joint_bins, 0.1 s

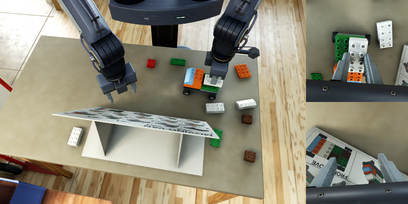R joints 8 50 19 92 -46 52 14, 513 -159 113, 0 0 -100, -42 91 0, 72. L joints -1 43 6 106 -39 40 -67, 453 162 107, 0 0 -100, 97 -25 0, 25. Torso joints 529. Base. Camera 895 -20 773, -47 -5 -88, 0 100 -5

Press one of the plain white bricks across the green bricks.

128 128 128 128 128 128 128 168 128 129 128 128 128 127 128 31 128 128 128 128
